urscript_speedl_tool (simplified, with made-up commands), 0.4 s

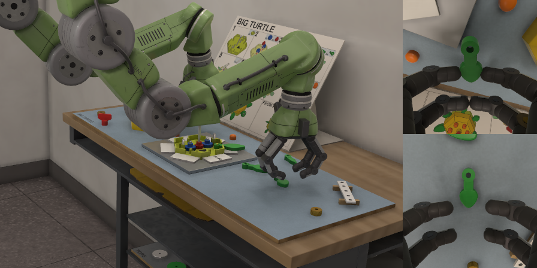R 202 486 1221, 0 100 0, 95 0 30, 34, tips 18 -25 131, 18 25 131, -18 24 130, -18 -24 130. L 37 466 1575, 16 95 25, -84 0 54, 19, tips 18 18 131, 18 -17 130, -18 -8 127, -18 8 127. Base. Camera 522, 2 31 95, 100 -5 0

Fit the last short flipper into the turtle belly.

right: speedl(in_tool([0.000, -0.001, 0.002, 0.01, 0.01, 0.01]), a=5)
right: rq_move(187)
right: set_thumb([0.000, 0.000, 0.000])
right: set_index([0.000, 0.000, 0.000])
right: set_middle([0.000, 0.000, 0.000])
right: set_ring([0.000, 0.000, 0.000])
left: speedl(in_tool([0.127, -0.138, -0.017, -0.02, -0.01, -0.06]), a=5)
left: rq_move(245)
left: set_thumb([0.000, 0.004, 0.003])
left: set_index([0.000, -0.008, 0.004])
left: set_middle([0.000, -0.009, 0.003])
left: set_ring([0.000, 0.008, 0.003])
set_base([0.000, 0.000, 0.000])
